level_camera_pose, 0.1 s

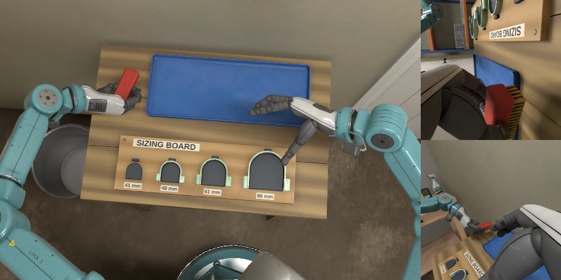R 114 959 227, -72 57 -39, -51 -5 86, 96, tips 15 -12 123, 21 106 124, 4 106 125. L -222 1144 386, 28 71 65, -92 1 39, 30, tips 16 -23 124, 21 -68 125, 4 -68 125. Base. Camera 1221, -1 98 22, 100 1 0
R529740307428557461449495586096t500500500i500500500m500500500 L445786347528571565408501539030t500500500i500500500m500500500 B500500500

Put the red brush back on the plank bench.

L439792351522571567405500531015t502471490i499519494m500510497
